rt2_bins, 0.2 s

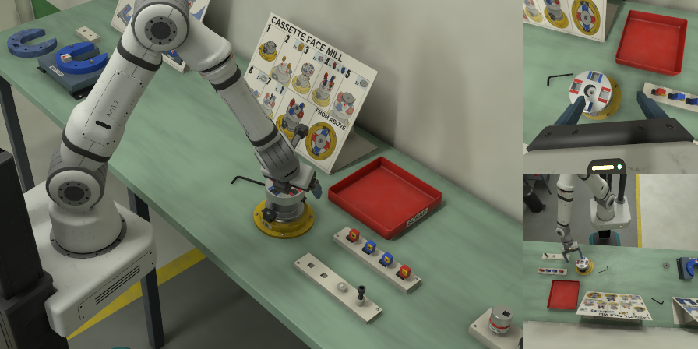R 460 -271 143, 54 10 -84, 19 -98 0, 95. Camera -615 -1025 1255, 60 48 -64, 63 -78 1

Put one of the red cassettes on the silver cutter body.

0 135 110 129 124 146 115 117
